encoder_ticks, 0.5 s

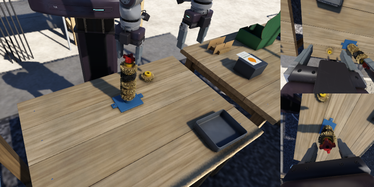R joints -57 40 25 76 0 39 85, 308 198 1012, 0 0 -100, 47 88 0, 66. L joints 51 13 29 113 0 25 -21, 263 437 1063, 0 1 -100, 48 -88 -1, 94. Torso joints 844. Base. Camera 900 192 1414, -70 7 -71, 3 100 7
1395,2501,2336,2910,2046,2493,3020,66,2623,2198,2374,3330,2043,2331,1804,94,844,0,0,2048

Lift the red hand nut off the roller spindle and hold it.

1393,2497,2339,2915,2042,2488,3003,40,2623,2198,2374,3330,2043,2330,1804,94,844,0,0,2048
